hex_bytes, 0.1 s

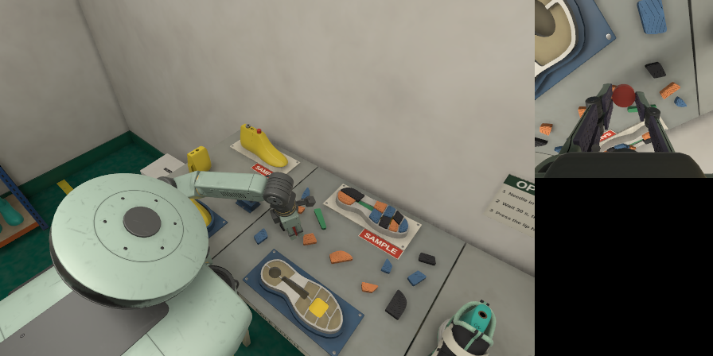R 59 823 634, 20 95 23, -27 -17 95, 36. Base. Camera 916, -2 69 73, 100 3 0

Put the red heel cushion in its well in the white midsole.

9067217C084688F6E5BFD800800800
